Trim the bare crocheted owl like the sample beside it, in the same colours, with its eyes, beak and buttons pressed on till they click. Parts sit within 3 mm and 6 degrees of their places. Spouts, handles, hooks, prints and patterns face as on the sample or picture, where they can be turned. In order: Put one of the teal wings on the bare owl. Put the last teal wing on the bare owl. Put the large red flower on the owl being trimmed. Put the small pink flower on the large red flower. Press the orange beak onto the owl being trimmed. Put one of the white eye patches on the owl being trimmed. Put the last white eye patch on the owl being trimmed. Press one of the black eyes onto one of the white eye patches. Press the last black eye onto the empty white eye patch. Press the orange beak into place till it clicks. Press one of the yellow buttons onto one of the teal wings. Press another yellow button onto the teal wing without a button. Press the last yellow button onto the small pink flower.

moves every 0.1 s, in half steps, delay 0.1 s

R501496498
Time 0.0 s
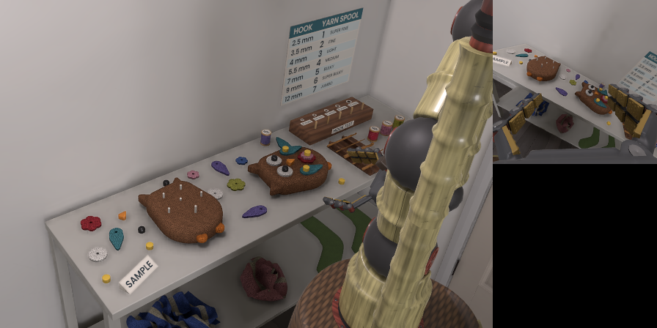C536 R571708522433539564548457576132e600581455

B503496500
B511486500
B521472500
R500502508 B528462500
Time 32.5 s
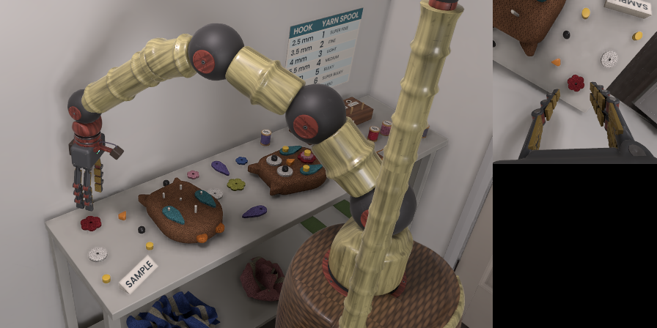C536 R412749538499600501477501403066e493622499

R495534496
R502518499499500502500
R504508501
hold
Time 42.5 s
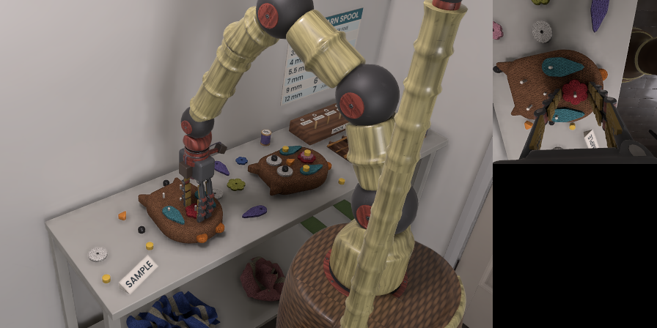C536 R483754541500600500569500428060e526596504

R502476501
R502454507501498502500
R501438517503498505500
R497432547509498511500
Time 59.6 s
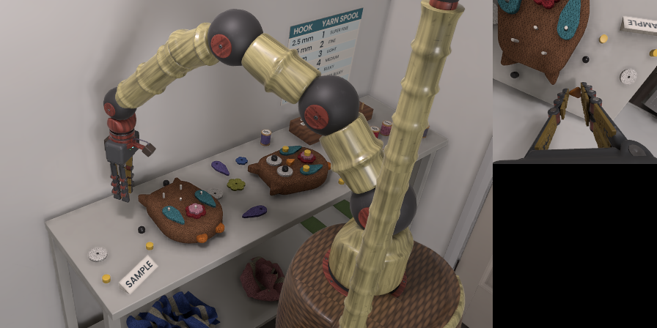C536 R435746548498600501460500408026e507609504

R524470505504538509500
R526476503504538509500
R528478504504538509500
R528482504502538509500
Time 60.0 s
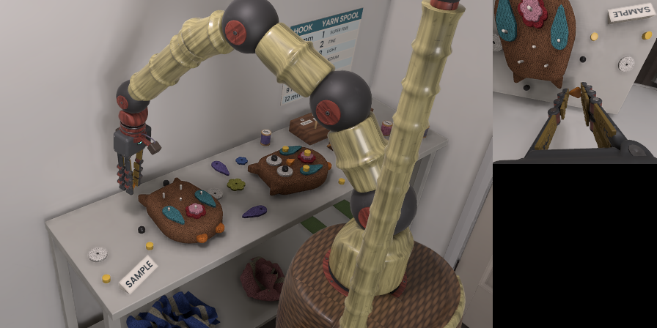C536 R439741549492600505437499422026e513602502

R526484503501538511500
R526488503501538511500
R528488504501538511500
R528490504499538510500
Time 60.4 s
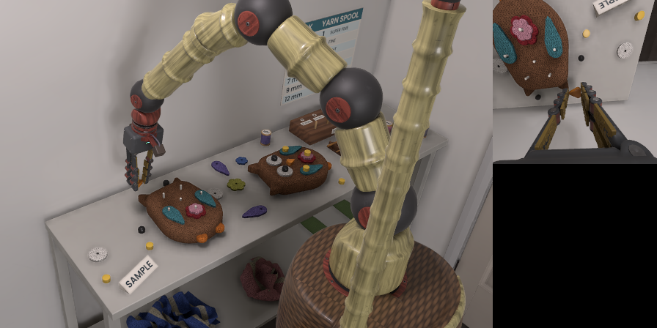C536 R444738550486599509419494442026e518597500

R528492504497538510500
R528494504498538508500
R526494505498538508500
R526494503496538507500
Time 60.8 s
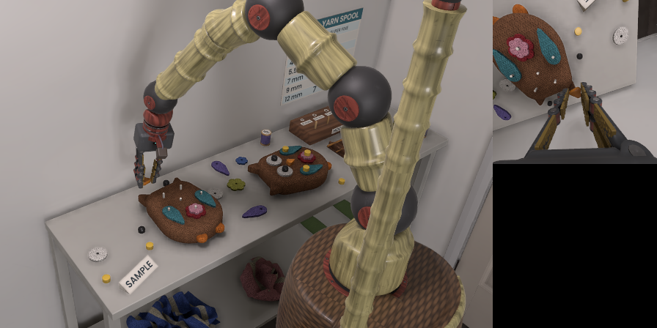C536 R450737550483598512407488466026e522594499

R528496504493538504500
R529498502491538502500
R528498504492538500500
R529498502492536500500
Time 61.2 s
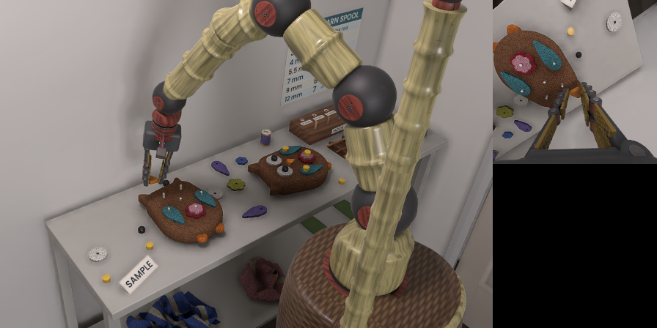C536 R454737551483598512402484493026e524593500

R528498504490536497500
R529498502490538497500
R528498504490538497500
R530500503490538497500
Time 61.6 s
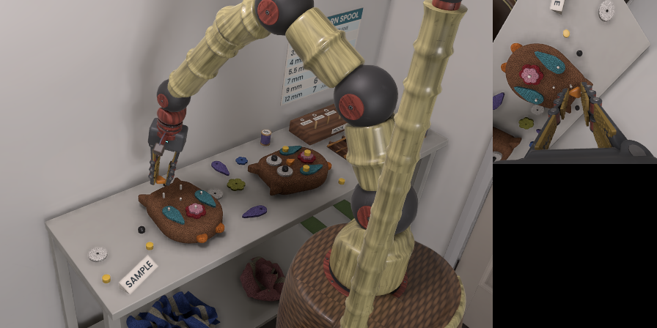C536 R460737552488599510403486520026e526593501

R530500503489538495500
R530502503490538493500
R530502503492538493500
R532504503493536494500
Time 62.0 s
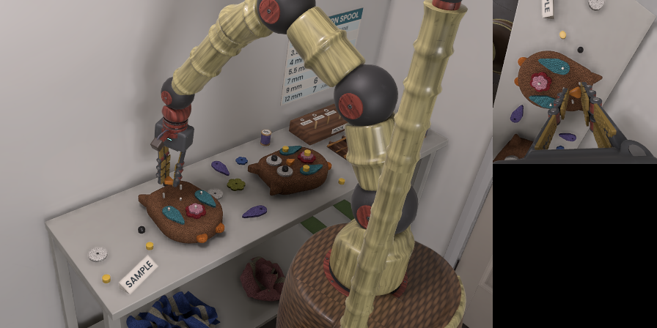C536 R465738552494600505412492546026e526593503

R534506504493534494500
R532510503493532494500
R529514502493528494500
R520514502495520496500
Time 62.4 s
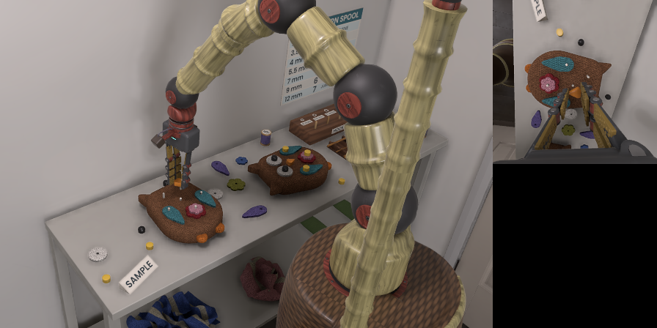C536 R472740553499600502425498566026e526595505

R515514500499514498500
R506510500
R504506499500502500500
hold
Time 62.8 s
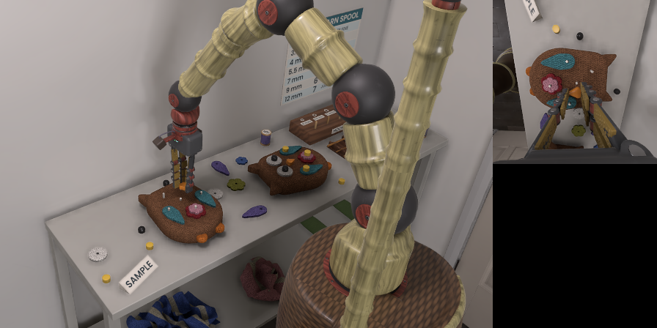C536 R474744553500600500431500572026e526596507

hold
hold
R499502498
R497508495
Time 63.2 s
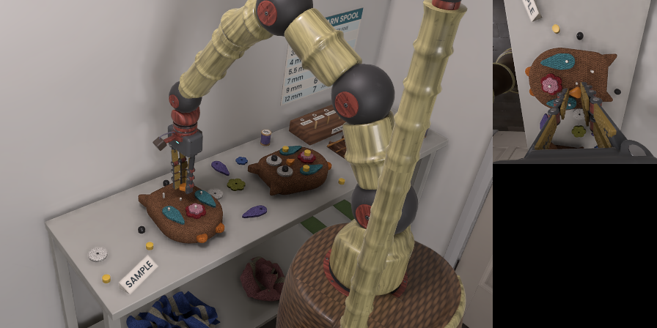C536 R474744553500600500431500572026e526596507

R496518493
R496526493
R498526493
R499520496
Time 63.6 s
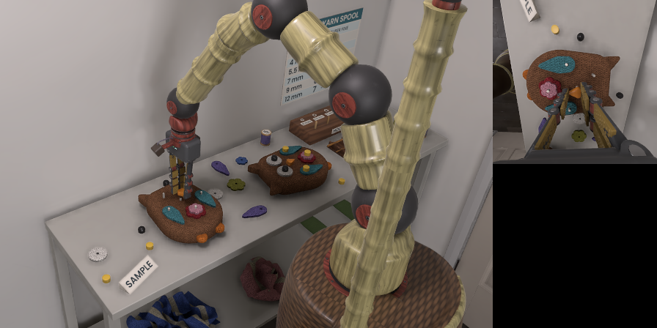C536 R473749552500600500431500572026e523599508

R502514499
R502514499
R502510501
R504508499500502500500
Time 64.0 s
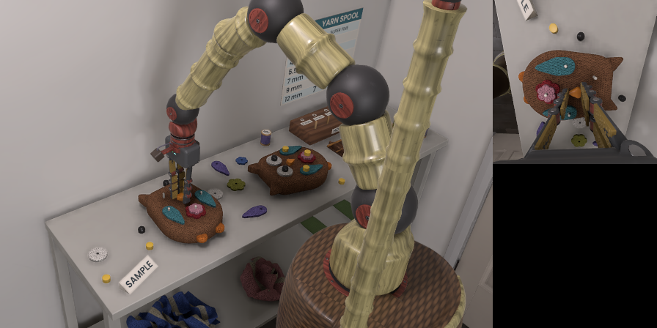C536 R472752552500600500431500572026e522601509

hold
hold
hold
R502502499
R504508499
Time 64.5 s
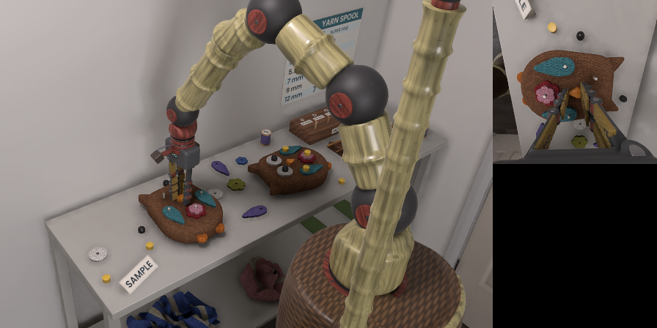C536 R472753552500600500431500573026e522602509

R504512499
R504516499
hold
R504516499
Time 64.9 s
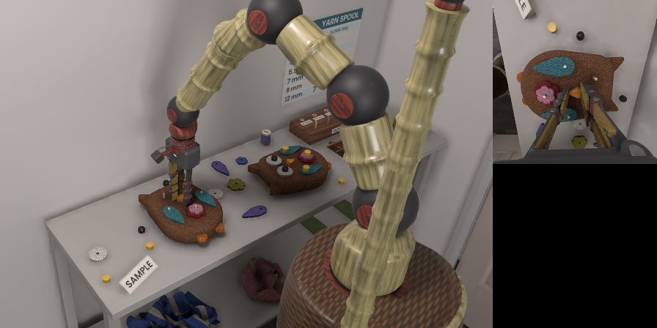C536 R472753552499600501431499573026e521602509

hold
hold
R504508499
R502502499
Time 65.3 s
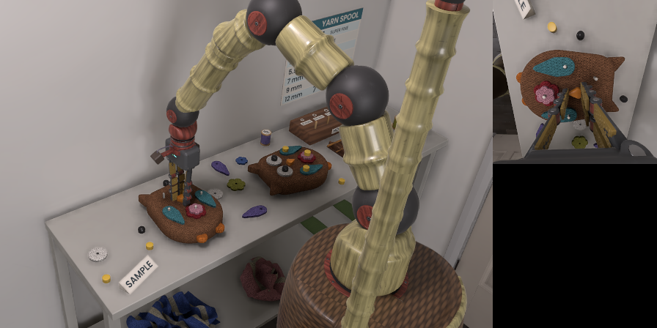C536 R472754552500600500431500573026e521602509

R502496499
R502492499
R502490499
hold
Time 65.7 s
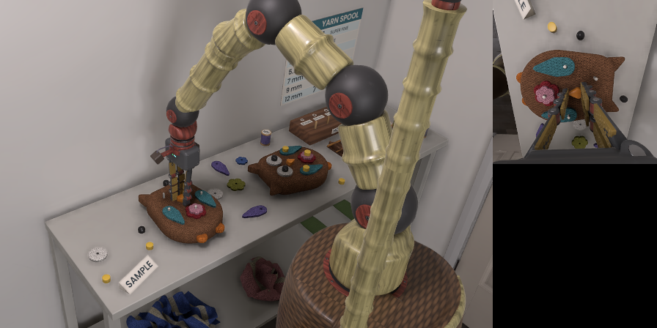C536 R472754552500600500431500573026e522602509

hold
R504496499500500500510
R504504499500500500507
R502504501
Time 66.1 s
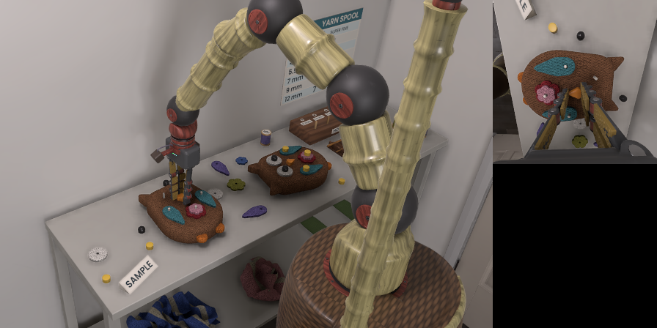C536 R472753552500600500431500573026e522602509

hold
hold
hold
hold
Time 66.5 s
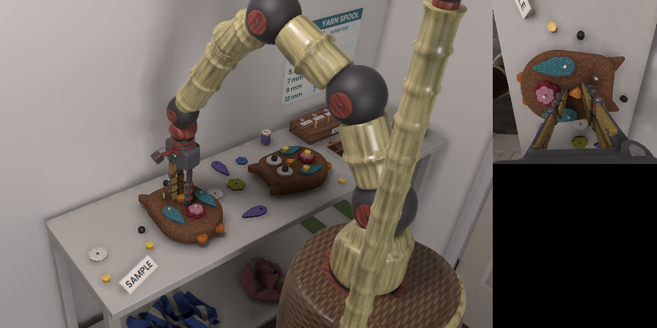C536 R472753552500600500431500573033e522602509

hold
hold
R502496499500500500467
hold
R502494501
hold
R502496501
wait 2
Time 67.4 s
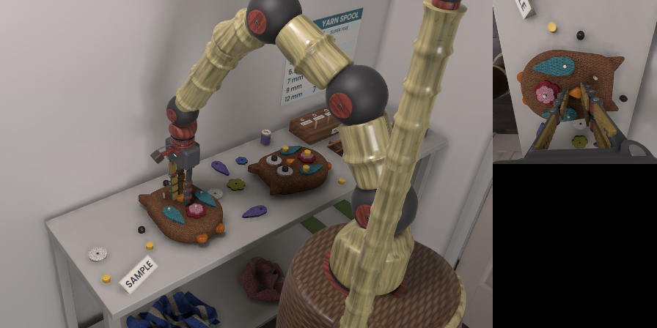C536 R472753552500600500431500573026e522602509

hold
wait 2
R502496499
R502494499
R502492499
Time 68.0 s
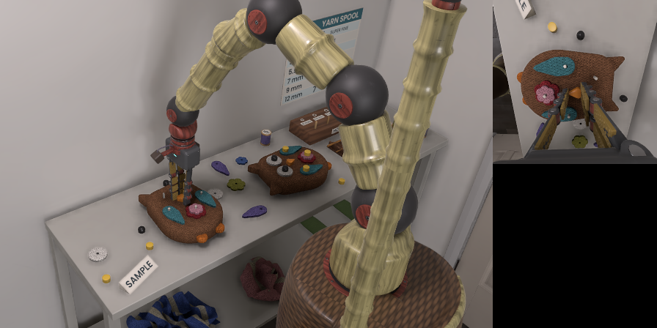C536 R472753552500600500431500573026e522602509

hold
R502494501
hold
hold
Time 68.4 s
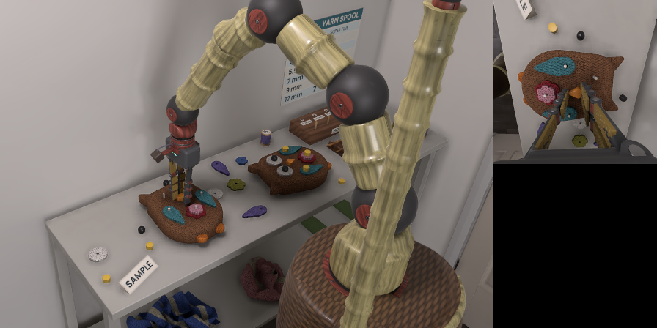C536 R472752552500600500431500573026e522601509

hold
R502494499
R502490499
R501488498
R501490498
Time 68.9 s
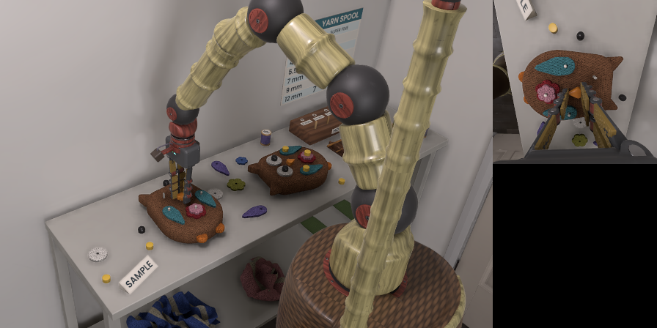C536 R472751552500600500431500573026e522601508

R502496499
R502502501
R502506501
R502506501
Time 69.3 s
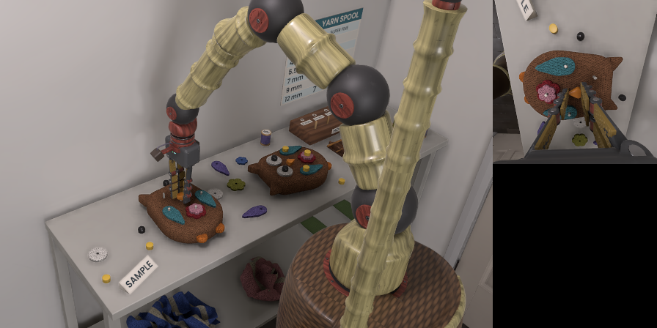C536 R472752552500600500431500573026e522601509

R502506499
R502504499
hold
hold
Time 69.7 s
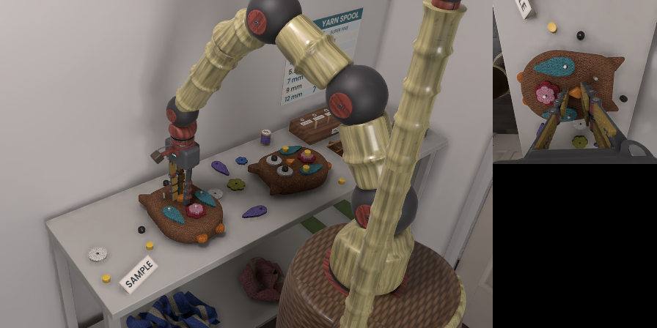C536 R472753552500600500431500573026e522602509

R502498499500500500510
R502496499500500500507
hold
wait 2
R502496501
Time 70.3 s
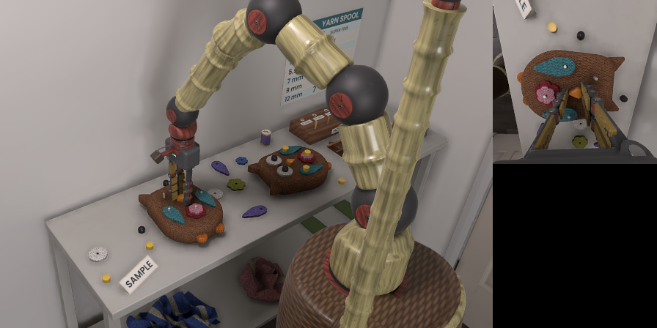C536 R472753552500600500431500573033e522602509

hold
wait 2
R502482499
R502470499
R502472501
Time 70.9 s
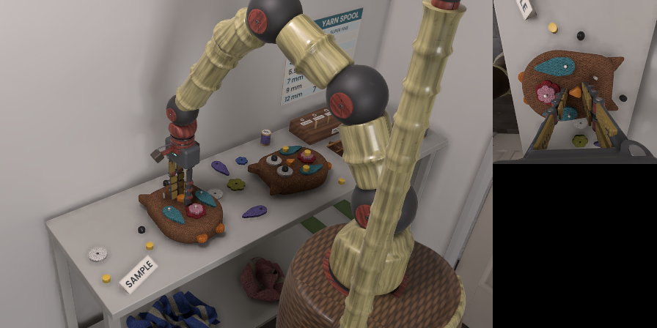C536 R472750552500600500431500573033e523600508

hold
hold
hold
hold
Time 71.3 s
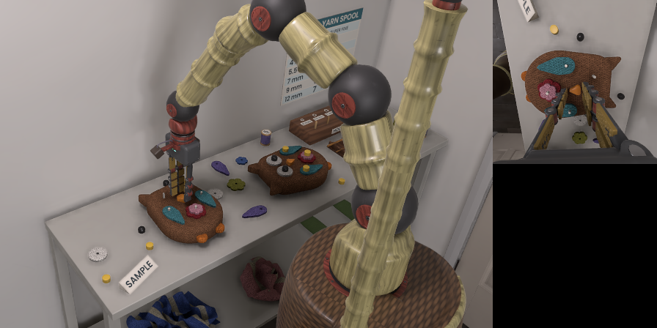C536 R472749552500600500431500573033e523599508

R499496502500500500467
R496496505
hold
R499498502
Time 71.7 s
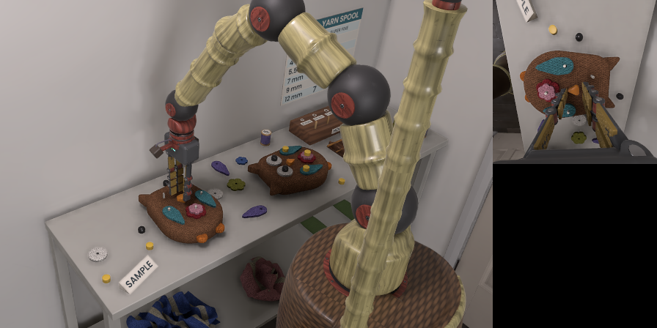C536 R472749553500600500431500573030e523600508

hold
hold
hold
hold
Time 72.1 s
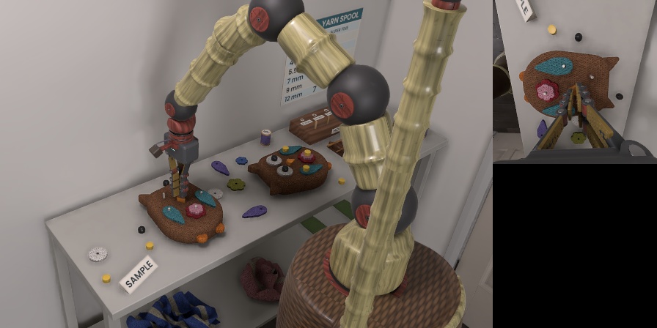C536 R472749553500600500431500573000e523600508

hold
R502504501
R502512501
R502512499
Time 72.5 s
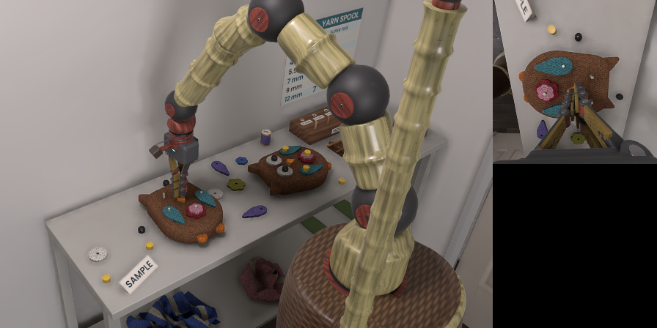C536 R472751553500600500431500573000e522601509

hold
R502500499
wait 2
R502510499
R502520499
